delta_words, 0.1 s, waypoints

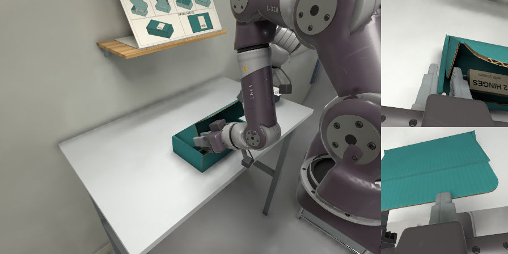R 162 330 628, -31 89 33, 73 0 68, 0. L 27 421 529, -58 55 60, 72 0 69, 22. Base. Camera 1466, -1 58 82, 100 2 0

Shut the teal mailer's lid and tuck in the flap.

R right 0 tipaway 0 open 1 L left 30 near 30 tipnear 3 cw 1 tipright 1
